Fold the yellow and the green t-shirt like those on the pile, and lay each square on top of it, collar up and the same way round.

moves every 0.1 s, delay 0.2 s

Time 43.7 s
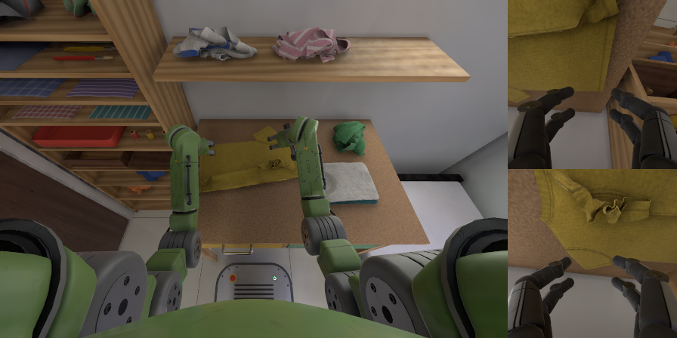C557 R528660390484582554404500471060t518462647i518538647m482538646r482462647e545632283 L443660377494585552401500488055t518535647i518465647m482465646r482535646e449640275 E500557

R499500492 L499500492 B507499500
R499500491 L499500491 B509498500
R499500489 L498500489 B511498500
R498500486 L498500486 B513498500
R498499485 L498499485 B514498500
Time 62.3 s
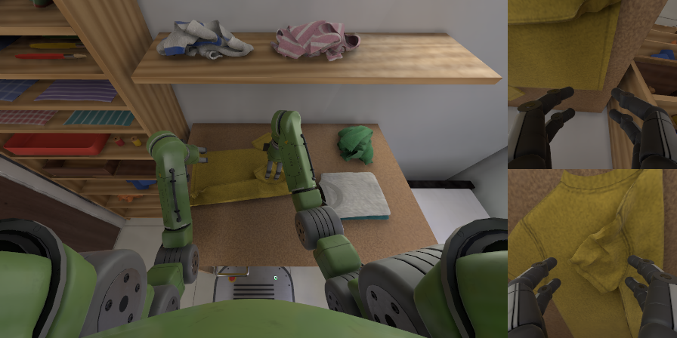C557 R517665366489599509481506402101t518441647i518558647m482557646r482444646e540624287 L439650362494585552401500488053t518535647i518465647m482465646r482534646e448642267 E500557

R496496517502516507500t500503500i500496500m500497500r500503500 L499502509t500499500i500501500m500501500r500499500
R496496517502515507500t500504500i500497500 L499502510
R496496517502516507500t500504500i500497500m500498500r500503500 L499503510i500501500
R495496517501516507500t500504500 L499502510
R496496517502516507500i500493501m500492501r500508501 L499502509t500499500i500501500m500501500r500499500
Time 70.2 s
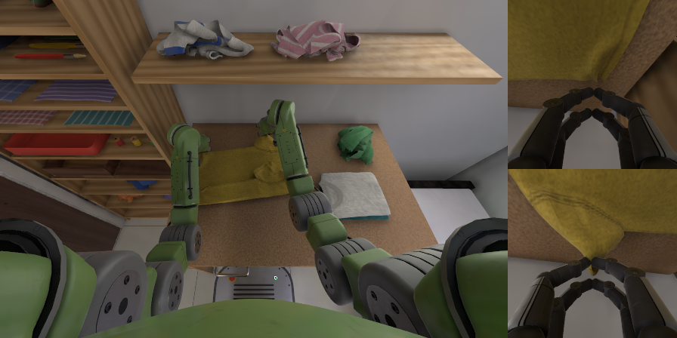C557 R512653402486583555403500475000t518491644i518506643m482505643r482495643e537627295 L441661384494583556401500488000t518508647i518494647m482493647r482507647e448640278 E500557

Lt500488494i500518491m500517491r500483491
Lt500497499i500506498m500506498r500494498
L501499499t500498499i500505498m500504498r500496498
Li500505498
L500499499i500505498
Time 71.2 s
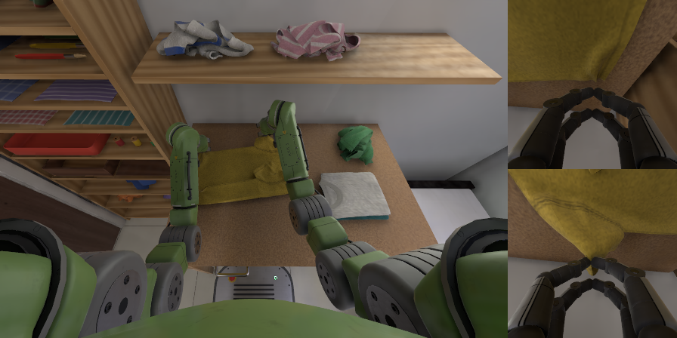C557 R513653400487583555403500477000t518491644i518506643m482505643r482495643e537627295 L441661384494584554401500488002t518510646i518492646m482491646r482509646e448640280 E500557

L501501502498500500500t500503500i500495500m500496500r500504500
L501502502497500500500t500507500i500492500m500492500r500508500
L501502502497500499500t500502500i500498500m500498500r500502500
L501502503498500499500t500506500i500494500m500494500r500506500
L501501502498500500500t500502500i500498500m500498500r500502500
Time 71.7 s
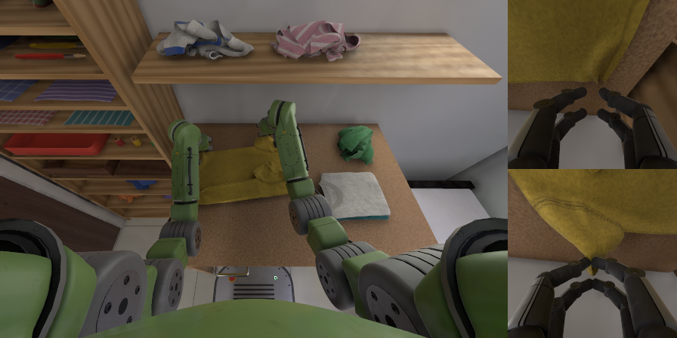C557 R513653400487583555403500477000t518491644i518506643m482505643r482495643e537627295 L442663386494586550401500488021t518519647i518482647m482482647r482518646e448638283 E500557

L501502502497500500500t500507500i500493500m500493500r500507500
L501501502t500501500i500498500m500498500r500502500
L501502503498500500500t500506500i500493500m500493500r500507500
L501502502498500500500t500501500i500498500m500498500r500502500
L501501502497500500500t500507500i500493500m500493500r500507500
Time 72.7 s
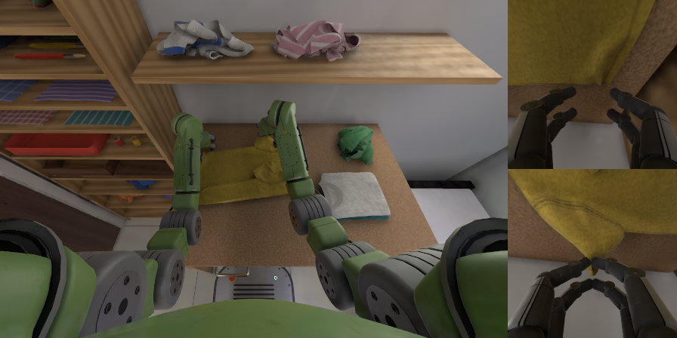C557 R513653400487583555403500477000t518491644i518506643m482505643r482495643e537627295 L442667389495590543401500488053t518535647i518466647m482466647r482534647e448636288 E500557

L501510499
L500507499
Rr500527483 L500506499
L500506499
L501503499
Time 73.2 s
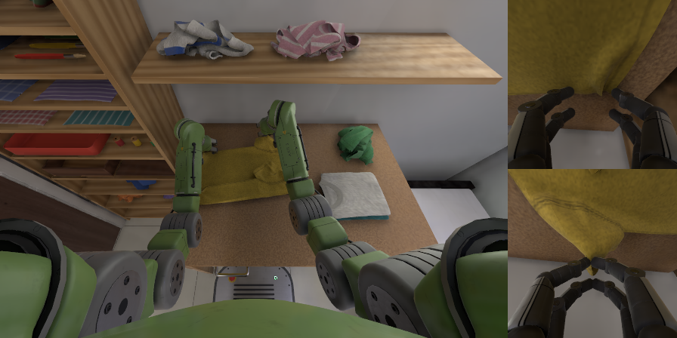C557 R513653400487583555403500477000t518491644i518506643m482505643r482495643e537627295 L442672389495590543401500488054t518535647i518465647m482465647r482535647e448637287 E500557

hold
Lt500498500i500502500m500502500r500498500
Lt500495499i500507499m500507499r500493499
Lt500488498i500516497m500516497r500484497
Lt500484496i500523494m500522494r500478494
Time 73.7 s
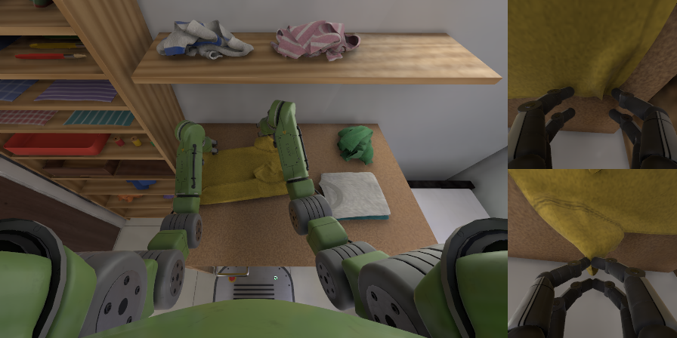C557 R513653400487583555403500477000t518491644i518506643m482505643r482495643e537627295 L443673389495590544401500488048t518532646i518468646m482469646r482531646e448637287 E500557

L500501499t500487497i500518496m500516496r500484496
L501500499t500493499i500508499m500507499r500493499
Lt500498501i500500502m500500502r500500502
Lt500500502i500497503m500497503r500503503
Lm500497502r500503502
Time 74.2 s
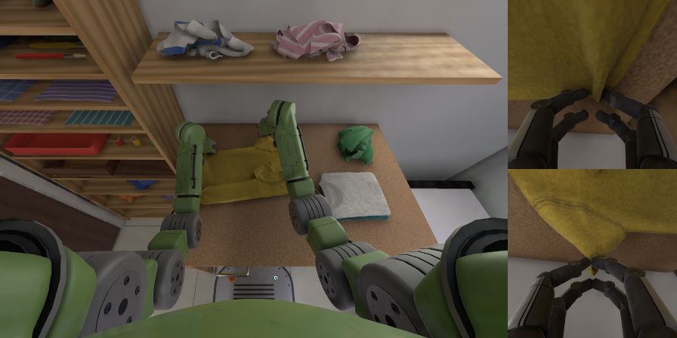C557 R513653400487583555403500477000t518491644i518506643m482505643r482495643e537627295 L443674389495590543401500488016t518518644i518486643m482486643r482514643e448638287 E500557

Lt500502501i500496501m500496501r500504501
Lt500506502i500492502m500493502r500507502
L501500500t500508501i500489502m500490502r500510502
Lt500508501i500490502
Lt500506501i500490502
Lt501504501i500491502
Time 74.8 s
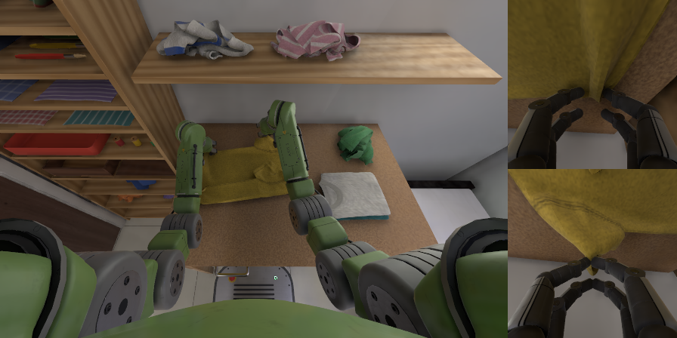C557 R513653400487583555403500477000t518491644i518506643m482505643r482495643e537627295 L443674389495590543401500488031t518525646i518479645m482475647r482524646e448637287 E500557

Li500491502
Lt500499500i500497501m500502500r500498500
Lt500496499i500504499m500506498r500494498
L501501499t500490497i500513497m500514496r500486496
Lt500486496i500520494m500519494r500481494
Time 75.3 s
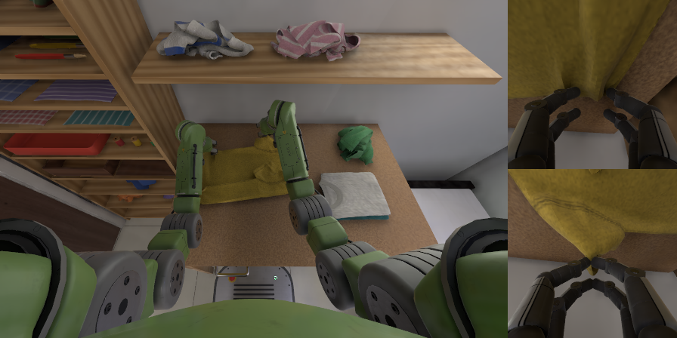C557 R513653400487583555403500477000t518491644i518506643m482505643r482495643e537627295 L443674389495590544401500488035t518526646i518475646m482476646r482524646e448637287 E500557

Lt500490497i500515496m500513496r500487496
Lt500496500i500506500m500504500r500496500
Li500500502
Lt500503502i500494503m500494503r500506503
L501499499t500506502i500490503m500490503r500510503
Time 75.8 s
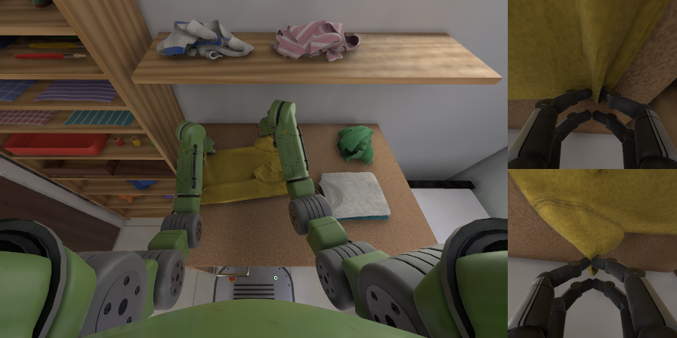C557 R513653400487583555403500477000t518491644i518506643m482505643r482495643e537627295 L443674389495590543401500488007t519514644i518491643m482491643r482509643e449637287 E500557

Lt500507502i500488503m500489503r500511503
Lt500506502i500489503
Lt500505501i500491502
Lt500501500i500499501m500501500r500499500
Lt500494498i500508498m500509497r500491497
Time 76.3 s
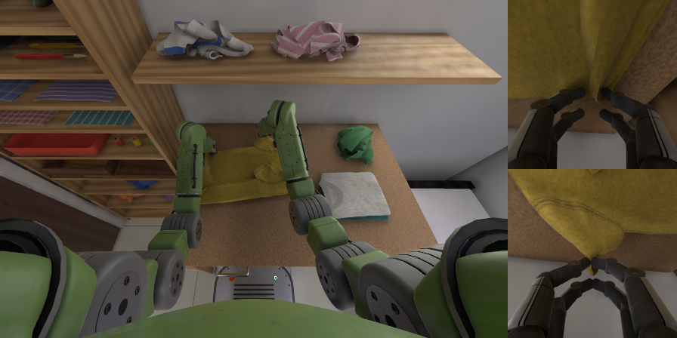C557 R513653400487583555403500477000t518491644i518506643m482505643r482495643e537627295 L443674389495590544401500488024t519521646i518481646m482480646r482520646e449637287 E500557

L501501499t500487496i500517494m500518494r500482494
Lt500483494i500524490m500523490r500477490
Lt500482493i500524488m500523489r500477489
Lt500488495i500515493m500515493r500485493
L501499499t500486494i500517491m500517492r500483492
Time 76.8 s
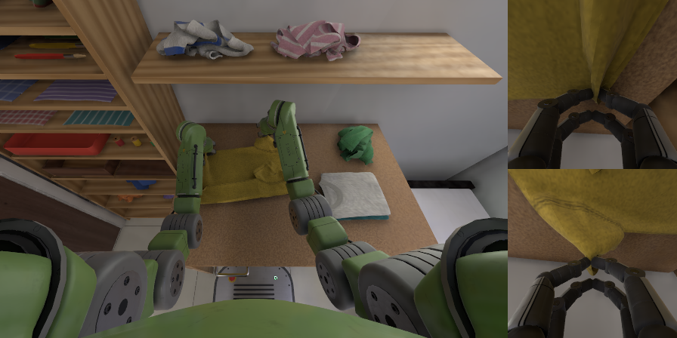C557 R513653400487583555403500477000t518491644i518506643m482505643r482495643e537627295 L443674389495590543401500488000t519511643i518495641m482495641r482505641e449638287 E500557

L502499499i500518491
Lt500482491i500523487m500522487r500478487
L502499500t500480490i500524486m500524486r500476486
Li500524485
Li500525485m500524486
hold
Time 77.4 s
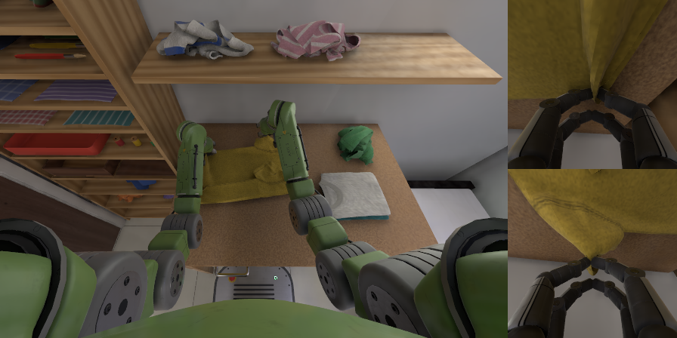C557 R513653400487583555403500477000t518491644i518506643m482505643r482495643e537627295 L444674389495590543401500488000t519511644i518495642m482495642r482505642e449637287 E500557

Lm500525485r500476485
Lt500479489
hold
Lr500475485
hold
Li500526484
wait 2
L501495498
L501490497501500500500
L501488497502500500500
L501488496502500500500
L501487495502500500500
L502487495502500500500
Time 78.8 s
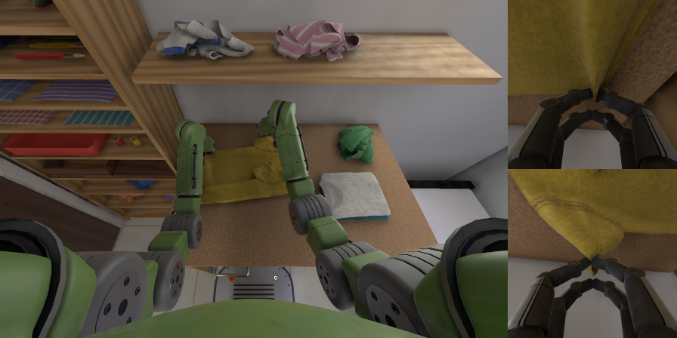C557 R513653400487583555403500477000t518491644i518506643m482505643r482495643e538627295 L444671388494589545401500488000t519511645i518496643m482495642r482505642e449638285 E500557

L503487494502500500500t500477488m500526484
L503485493502500500500
L503484492503500500500r500474484
L503483491t499475487i500525484
L504483491502499500500
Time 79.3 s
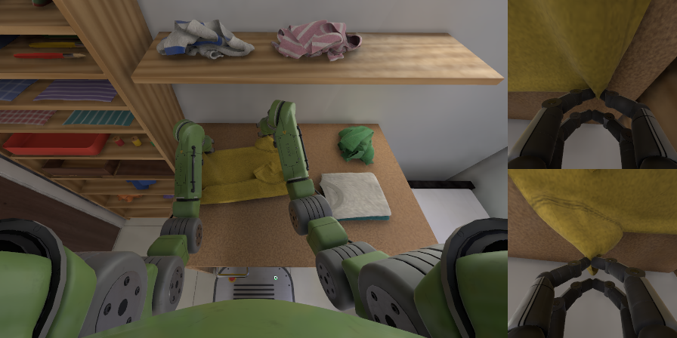C557 R513653400487583555403500477000t518491644i518506643m482505643r482495643e538627294 L444667385494588548401500488000t519513646i518498643m482495643r482505642e449638281 E500557

R502498497 L504484490502499500500i500524484m500527484
R502496494500501500500 L503485490502500500500t500473485i500524483r500473483
R503493489501502501500 L503484490502500500500
R503491484501503501500 L504483488502500500500i500524483m500528483r500472483
R504490482501504500500 L505482486502500500500
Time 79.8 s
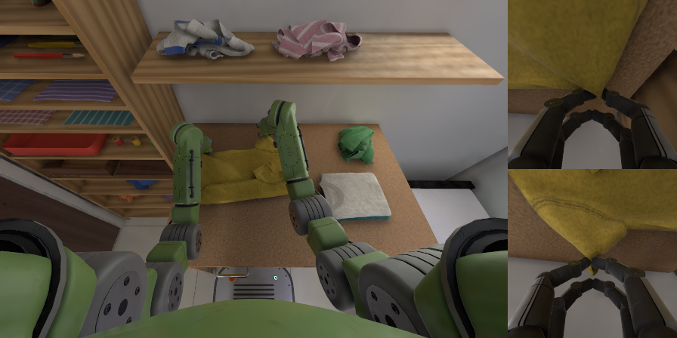C557 R513652398488583555403500478000t518491644i518506643m482505643r482495643e538628292 L444663381494586551401500488000t519515648i518500643m482495643r482505643e450640277 E500557

R504491480501504500500 L504487486502500501500t499472485
R503493481501504500500 L503488489i500525482m500528482r500471482
R503495481501504500500 L503487488501500500500m500529482
R504495480501504500500 L503486486502499500500t500472484
R505496479501505501500 L504486484502499500500i500527480m500530481
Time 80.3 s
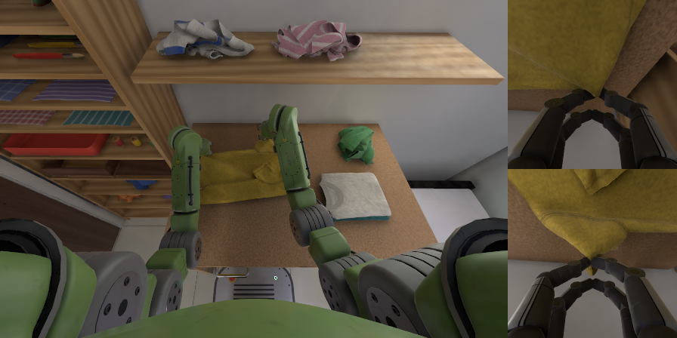C557 R514648390491582557401500484000t518491644i518506643m482505643r482495643e539631285 L444661378494584554401500488000t519513647i518499644m482495644r482505644e450641272 E500557

R505497479502505501500 L505486484502500500500r500470481
R504499479502504500500 L505487484t500472484i500529478
R504500479501504500500 L504489483501500500500
R504502481501504500500 L503492484501499500500
R503504482501504500500 L503495486501499500500i500531477
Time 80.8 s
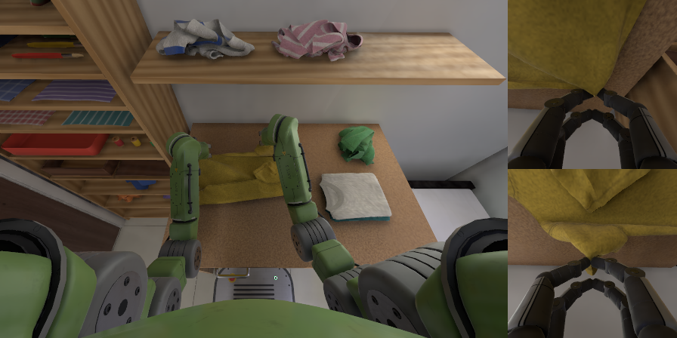C557 R516648381495580560400500492000t518491644i518505643m482505643r482495643e540634277 L444660373493582557401500488000t519511647i518496646m482495644r482505644e450643266 E500557

R503505483501504500500 L503496487501500500500m500531480r500469480
R503505482501504500500 L503496486501500500500
R504506482501504500500 L503496485501500500500
R504508482501504500500 L503497484501500501500
R503509484501504500500 L503497485501500501500
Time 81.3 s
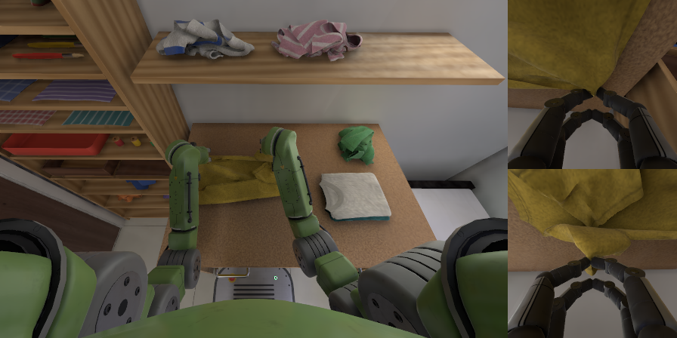C557 R517652372500579561400500500000t518491644i518505643m482505643r482495643e541638268 L444662369493580560401500488000t519511647i518496646m482495644r482505644e450644260 E500557

R503509485501503500500 L504499484501500500500
R503510485501503500500 L504499484
R503511485502503500500 L503500484500500500500t500472484i500532476
R503512487502502500500 L503501485500500500500
R503512488501502500500 L503501485500499500500
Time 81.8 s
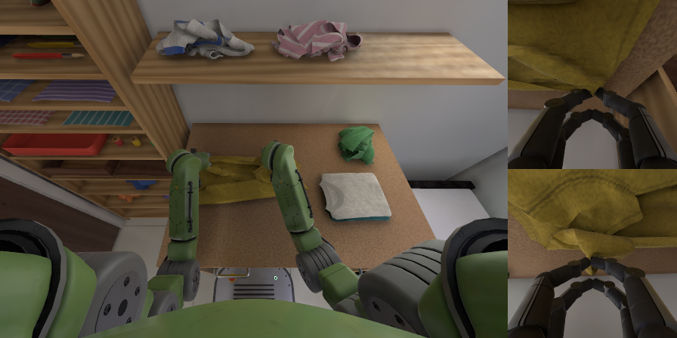C557 R518657366504578562400500506000t518491644i518505643m482505643r482495643e543641260 L444664366493577563401500488000t518511647i518496647m482495644r482505644e450646254 E500557

R502512490501502500500 L503502485500499500500
R502514491502502500500 L504503485500500500500
R502514492 L504504486500500501500
R502512493 L503505486
R502507494 L503503487499500500500
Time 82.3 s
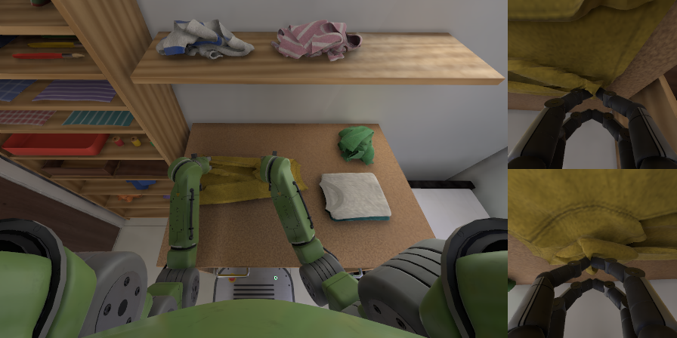C557 R518665362507577563400500510000t518491644i518505643m482505643r482495643e545643255 L444668365492575566401500488000t518511647i518495647m482495644r482505644e450647249 E500557

hold
L503498488
hold
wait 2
R502497497
R502496496
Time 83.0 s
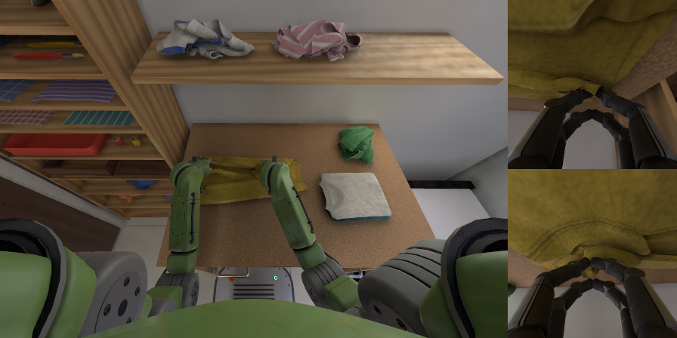C557 R519668361506577564400500510000t518491644i518505643m482505643r482495643e546643253 L444669365492573567401500488000t518511647i518495647m482495644r482505644e450647248 E500557

R502497496
hold
hold
R502498497 L503498489497500500500
L503498494494500499500
L502497499490500499500
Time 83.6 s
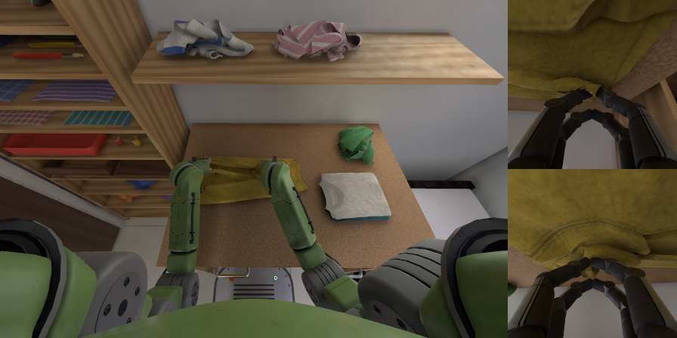C557 R519668361506577564400500510000t518491644i518505643m482505643r482495643e546643253 L444669365492573567401500488000t518511647i518495647m482495644r482505644e450647248 E500557

L502497502489500499500
L501497505489499499500
L500496507489499499500
L500496509490500499500
L500497510490500499500
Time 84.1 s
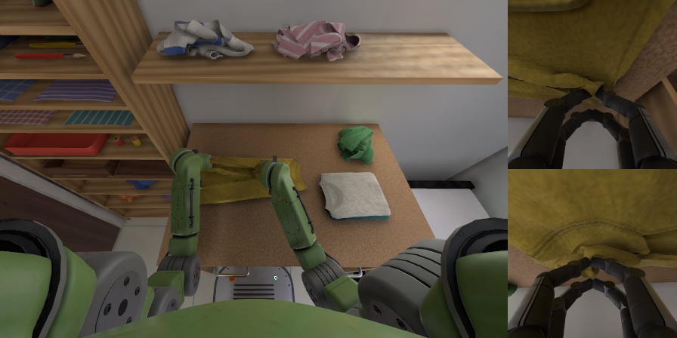C557 R519667362506577564400500510000t518491644i518505643m482505643r482495643e546643255 L443669370493583555401500488000t518510647i518495647m482495644r482505644e449645263 E500557

L499497511490500499500
L499497512491500499500
L499497513491500499500
L499498513491500499500
L499497512492500499500
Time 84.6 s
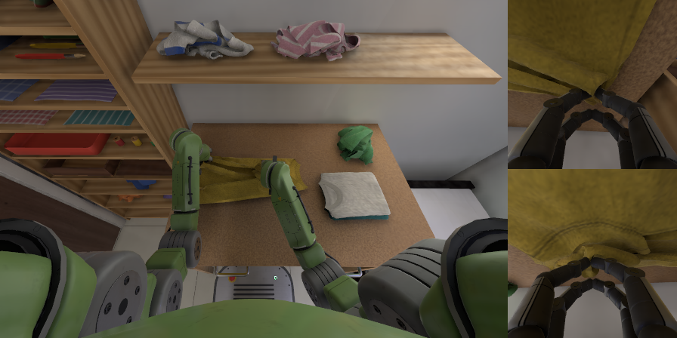C557 R519667362506577564400500510000t518491644i518505643m482505643r482495643e545643255 L443669377495591541401500488000t518509647i518494647m482495644r482505644e449639279 E500557

L500498507495500499500
L500498502
hold
hold
hold
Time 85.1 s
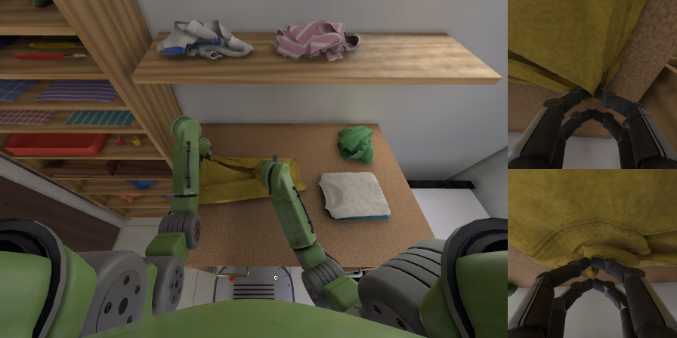C557 R519667362506577564400500510000t518491644i518505643m482505643r482495643e545643255 L442668380496594534401500488000t518509647i518494647m482495644r482505644e448636286 E500557

hold
hold
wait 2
L499501503499500500500
L498503508498500500500
L497505512498500500500
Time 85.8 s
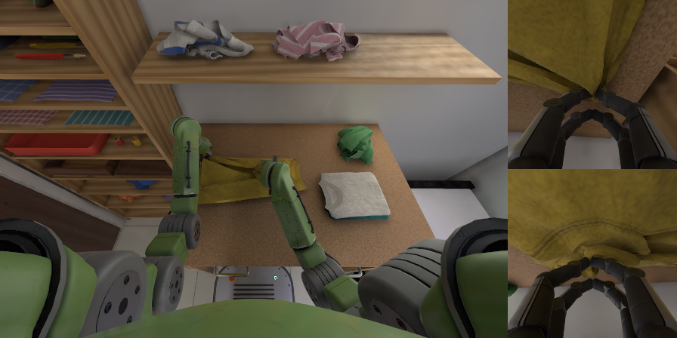C557 R519667362506577564400500510000t518491644i518505643m482505643r482495643e545643255 L442668380496594534401500488000t518509647i518494646m482495644r482505644e448635287 E500557

L497505512498500500500
L497504511498500500500
L497503510r500469480
L498501506t500480490i500526484m500523487r500477487
L500500501500500500500t500493496i500509495m500507497r500493497
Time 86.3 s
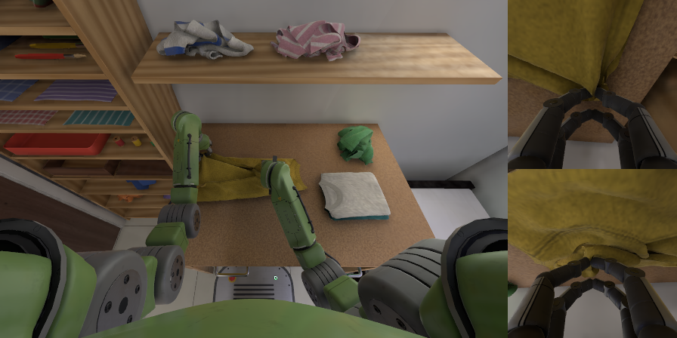C557 R519667362506577564400500510000t518491644i518505643m482505643r482495643e545643255 L441671387496595530401500488000t518509647i518494646m482495644r482505644e447632294 E500557

Lt500502500i500496500m500494502r500506502
L500499499t501503500i500494500m500493502r500507502
Li500494500
Lt500503500i500495500r500504500
Lt500504500i500495500m500495500r500505500
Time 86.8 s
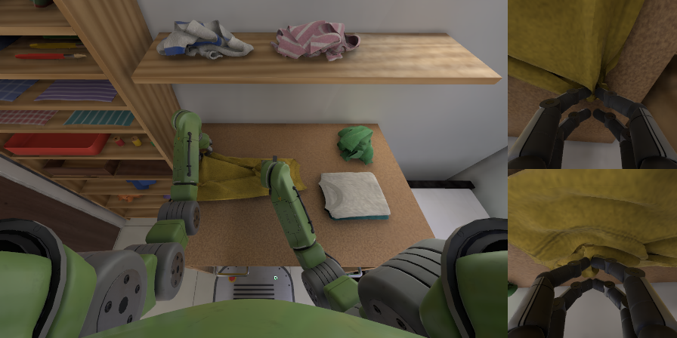C557 R519667362506577564400500510000t518491644i518505643m482505643r482495643e545643255 L441672387496595529401500488007t519512646i518489646m482489647r482511646e447632294 E500557

hold
hold
Lt500503500i500498500m500497500r500503500
Lt500505500i500496500m500495500r500505500
Lt500504500
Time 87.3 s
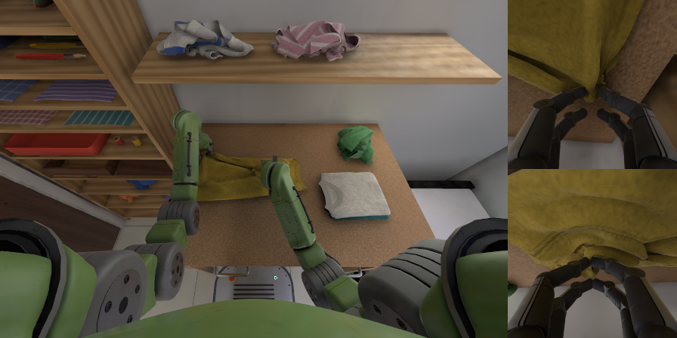C557 R519667362506577564400500510000t518491644i518505643m482505643r482495643e545643255 L441672387496595530401500488016t519516646i518484646m482484647r482516646e447632294 E500557

hold
Lt500502500i500497500m500497500r500503500
Lt500504500i500495500m500496500r500504500
hold
hold
Lt500502500i500497500m500497500r500503500
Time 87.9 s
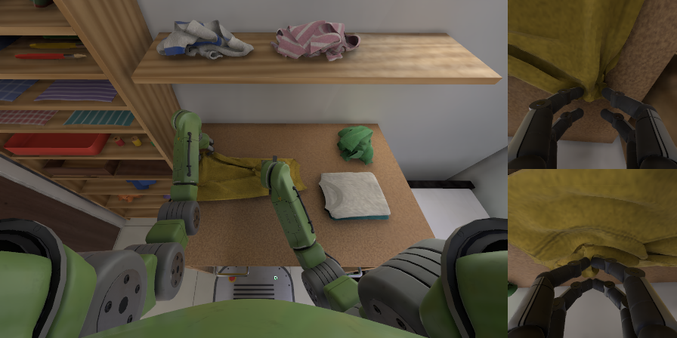C557 R519667362506577564400500510000t518491644i518505643m482505643r482495643e545643255 L441672387496595530401500488030t519523646i518477646m482477647r482523646e447632294 E500557

Lt500504500i500496500m500495500r500505500
Lt500504500m500496500r500504500
hold
L500498499t500502500i500497500m500498500r500502500
L500495501t500503500i500496500m500497500r500503500
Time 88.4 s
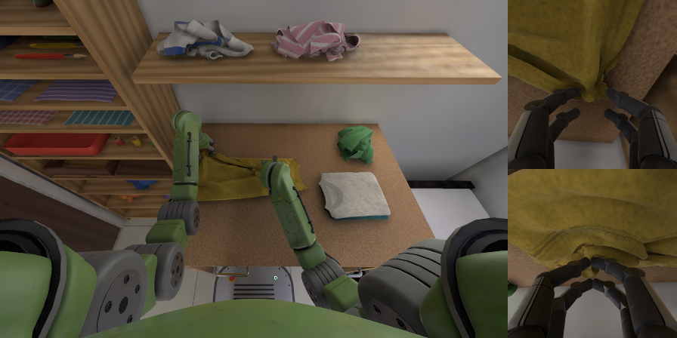C557 R519667362506577564400500510000t518491644i518505643m482505643r482495643e545643255 L441672387496595529401500488040t519528647i518472647m482472647r482528647e447632294 E500557

L500491503i500497500
L500489504t500505500i500495500m500495500r500505500
L499489504t500502500i500498500m500497500r500503500
L499489504t500506500i500494500m500494500r500506500
L499489504t500502500i500497500m500497500r500503500
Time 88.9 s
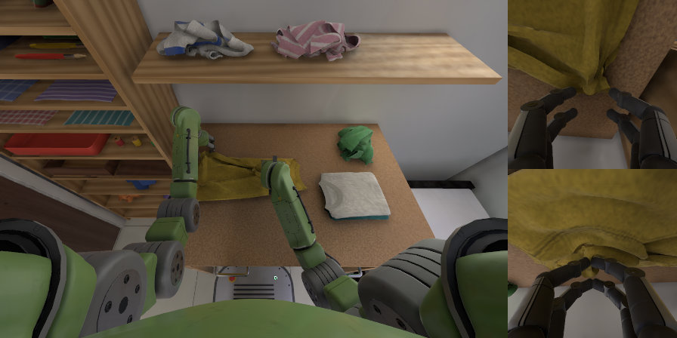C557 R519667362506577564400500510000t518491644i518505643m482505643r482495643e545643255 L440668389496595529401500488049t519533647i518467647m482468647r482532647e447630296 E500557

L499489503t500507500i500493500m500493500r500507500
L499489503t500502500i500498500m500497500r500503500
L499488504t500507500i500493500m500493500r500507500
L499489504
L500493502
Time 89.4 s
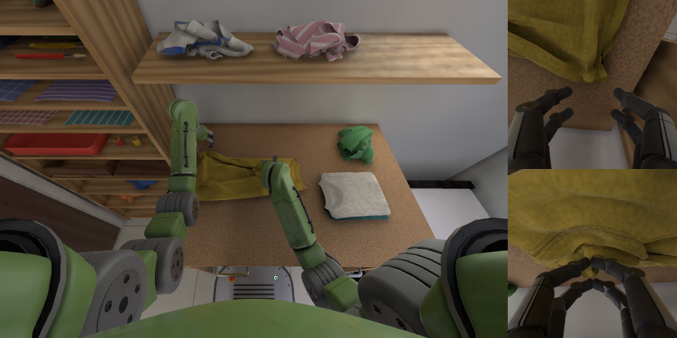C557 R519667362506577564400500510000t518491644i518505643m482505643r482495643e545643255 L440662391496595530401500488062t519539647i518461647m482461647r482539647e446627300 E500557

hold
hold
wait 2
L500506497501500500500t500498500i500502500m500502500r500498500
L501512495502500500500t500495500i500507500m500507500r500493500
L501515493502500500500t500498500i500502500m500502500r500498500
